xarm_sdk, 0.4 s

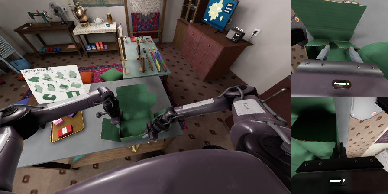R 326 -60 819, 5 50 -86, -100 8 -1, 3. L 453 95 872, 2 0 -100, 100 -7 2, 64. Base. Head -15 52. Camera 120 -7 1521, 60 -17 -78, -26 -97 1
right.set_servo_cartesian([326.1, -59.8, 819.1, -179.6, 30.3, -94.6])
right.set_gripper_position(20)
left.set_servo_cartesian([452.8, 94.9, 872.4, 179.0, -0.1, 86.0])
left.set_gripper_position(494)
base.move(0.0, 0.0, 0.0)
head.move(-15.1, 51.6)

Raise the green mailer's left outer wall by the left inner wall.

right.set_servo_cartesian([326.2, -59.9, 818.8, -180.1, 30.0, -94.9])
right.set_gripper_position(0)
left.set_servo_cartesian([420.2, 93.6, 853.1, 178.9, -0.1, 86.0])
base.move(-0.1, 0.2, 0.0)
